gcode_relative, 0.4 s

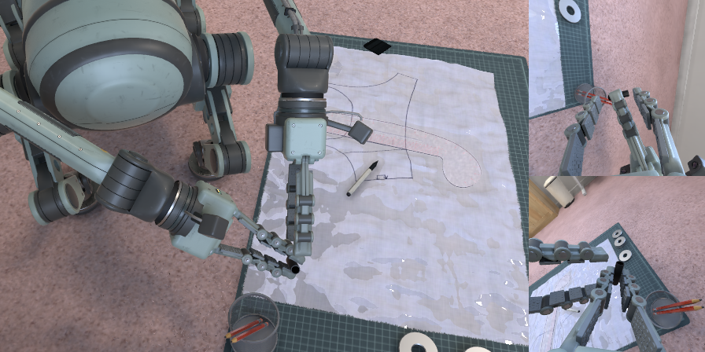R 563 160 240, 40 74 -54, 42 -68 -61, 11. L 544 183 266, 64 -23 -73, 72 -16 68, 57. Camera 860 14 850, -58 21 -79, 33 95 2

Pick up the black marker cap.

T1 G91 G1 X0.0 Y0.0 Z0.0 A0.0 B0.0 C0.0 S0.5
T2 G91 G1 X-22.4 Y25.7 Z2.8 A3.8 B3.3 C-11.3 S34.1
